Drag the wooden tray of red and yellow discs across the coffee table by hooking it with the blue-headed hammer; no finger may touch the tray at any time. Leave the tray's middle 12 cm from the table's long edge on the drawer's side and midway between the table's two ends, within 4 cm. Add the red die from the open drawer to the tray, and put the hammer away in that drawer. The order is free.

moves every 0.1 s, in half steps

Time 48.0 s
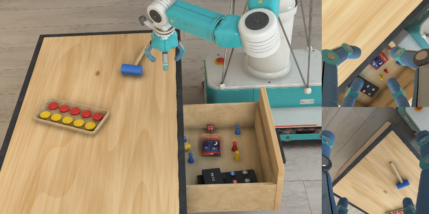C539 R480692710500600500499500400126t500427623i572500623m500572623r428500623e489649782 L487733593499595532501468595055t500534623i534500623m500466623r466500623e546679533

L457554586512522499500e424558544
L459550598508526502500e418552552
L463544606505532503500e414546561
L469540609504536502500e410534568
L473536609498538504500e411522573
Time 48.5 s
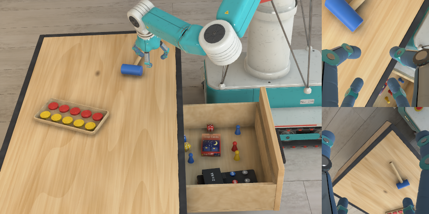C539 R480692710500600500499500400126t500427623i572500623m500572623r428500623e488649782 L476746621509592538526461588055t500534623i534500623m500466623r466500623e522693549

L478530604495540506500e412510578
L482524600491540509500e416500580
L484520590488540512500e422490581
L486516577485538513500e429484580
L485512566483536512500e437478577
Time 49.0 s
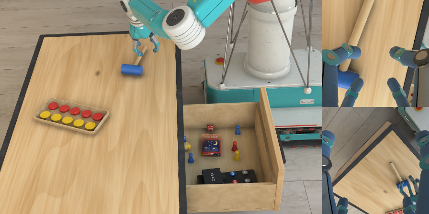C539 R480692711500600500499500400126t500427623i572500623m500572623r428500623e489649782 L471753645514596526558471576055t500534623i534500623m500466623r466500623e500692571

L484508557483534512500e446474572
L484504548484532515500e456472565
L485502537484528515500e464472558
L485500528485524513500e472474551
L484498519488520512500e479478541
